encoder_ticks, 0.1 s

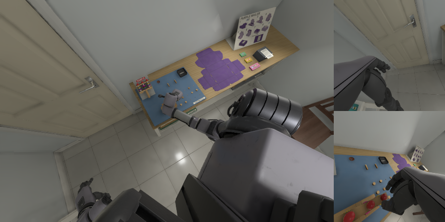R joints -9 5 88 -32 -79 94, 338 -408 1004, -1 1 -100, 5 -100 -1, 28, tips 16 25 124, 22 68 125, 5 68 125, -11 41 64, -27 39 57. L joints -14 6 128 4 -77 4, 390 290 1165, 0 0 -100, -100 0 0, 96, tips 15 12 123, 26 -105 124, 5 -106 125, -16 -106 122, -40 -102 103. Torso joints 776. Base. Camera 187 -45 1861, 16 -27 -95, -86 -51 0
1944,2106,3044,1685,1148,3118,28,16,25,124,22,68,125,5,68,125,-11,41,64,-27,39,57,1893,2120,3504,2095,1170,2093,96,15,12,123,26,-105,124,5,-106,125,-16,-106,122,-40,-102,103,776,0,0,2048

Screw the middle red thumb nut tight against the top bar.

1857,2140,3121,1737,1353,2857,28,15,26,124,22,68,125,5,68,126,-12,40,66,-27,38,59,1892,2119,3504,2094,1170,2093,96,15,12,123,26,-105,124,5,-106,125,-16,-106,122,-40,-102,103,776,0,0,2048
